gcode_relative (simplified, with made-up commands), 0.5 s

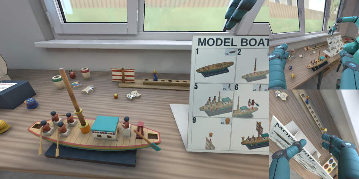R 405 -375 304, 37 -20 -91, 52 -77 38, 38, tips 0 -28 145, 12 27 146, -12 27 147. L 278 354 432, 50 -86 -11, -86 -51 0, 126, tips 0 75 145, 12 -74 147, -12 -74 147. Base. Head -20 33. Camera 192 -30 293, 79 -29 -55, -34 -94 0

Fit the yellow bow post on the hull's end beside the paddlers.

T1 G91 G1 X48.3 Y-103.6 Z-63.7 A2.3 B3.0 C-1.5 S38.1
